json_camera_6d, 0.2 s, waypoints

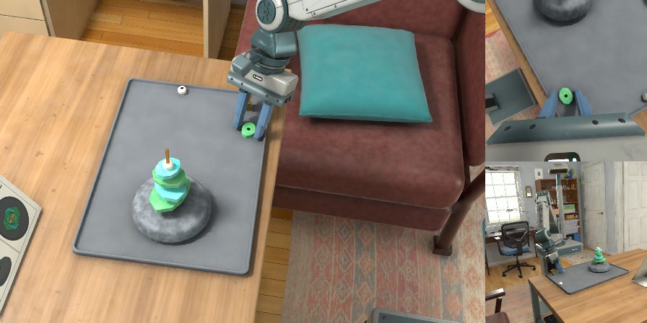R 12 -65 1123, -24 81 53, -85 -44 29, 34. Camera 1747, 4 -61 -79
{"arm": {"position": [0.012, -0.065, 1.123], "rotation": [-0.474, 0.382, -0.793, -0.847, -0.443, 0.293], "gripper": 0.034}}

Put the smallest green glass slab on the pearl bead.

{"arm": {"position": [0.012, -0.065, 1.123], "rotation": [-0.474, 0.382, -0.793, -0.847, -0.443, 0.292], "gripper": 0.000}}
